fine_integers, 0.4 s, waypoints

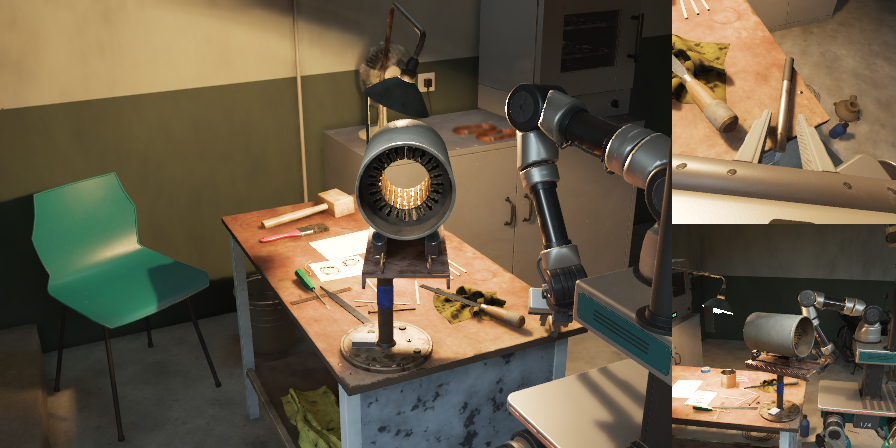R 374 -23 21, 60 -40 -69, -55 -83 0, 38. Camera -844 960 868, 87 -33 -37, -37 -93 -4
37361,-2336,2127,25852,-7804,10993,3788

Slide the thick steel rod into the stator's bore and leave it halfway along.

37310,-2297,1777,25871,-7808,10972,3788
